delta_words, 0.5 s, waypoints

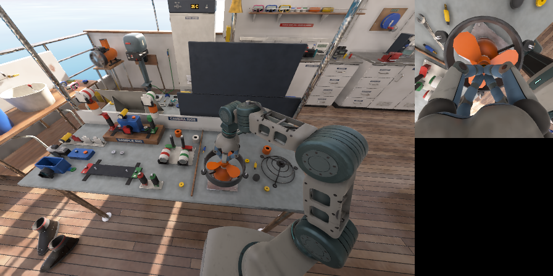R 87 546 410, 0 100 0, -26 0 -97, 7, tips 0 -13 157, 13 0 157, 0 13 157, -13 0 157. Base. Head 9 45. Camera 736, 0 71 71, 100 0 0

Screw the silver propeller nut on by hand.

R down 11 near 1 ccw 6 close 1t500501500i500500500m500500500r501500499 B500500500
